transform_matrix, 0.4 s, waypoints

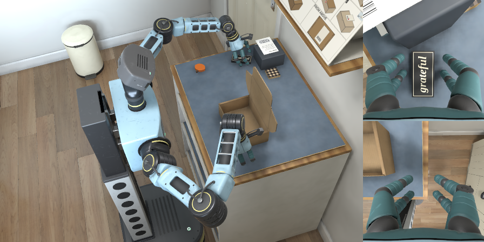R 392 -224 162, 21 0 -98, 0 -100 0, 39, tips 18 -27 131, 19 28 131, -19 28 131, -19 -28 131. L 632 400 34, 37 -20 -91, -47 -88 0, 72, tips 18 44 131, 19 -44 131, -19 -44 131, -19 44 131. Base. Camera 70 -973 1422, 9 61 -78, 96 -26 -10
right matrix: 0.978 0.003 0.210 0.392 0.003 -1.000 0.001 -0.224 0.210 -0.001 -0.978 0.162; gripper: 0.039; thumb: 0.018 -0.027 0.131; index: 0.019 0.028 0.131; middle: -0.019 0.028 0.131; ring: -0.019 -0.028 0.131
left matrix: 0.797 -0.474 0.374 0.632 -0.429 -0.881 -0.201 0.400 0.425 0.000 -0.905 0.034; gripper: 0.072; thumb: 0.018 0.044 0.131; index: 0.019 -0.044 0.131; middle: -0.019 -0.044 0.131; ring: -0.019 0.044 0.131
base: 0.000 0.000 0.000

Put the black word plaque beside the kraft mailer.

right matrix: 0.978 0.003 0.210 0.392 0.003 -1.000 0.002 -0.223 0.210 -0.001 -0.978 0.162; gripper: 0.040
left matrix: 0.797 -0.474 0.374 0.632 -0.428 -0.881 -0.202 0.401 0.425 0.001 -0.905 0.034; gripper: 0.039; thumb: 0.018 0.026 0.132; index: 0.019 -0.025 0.131; middle: -0.019 -0.027 0.131; ring: -0.019 0.026 0.131
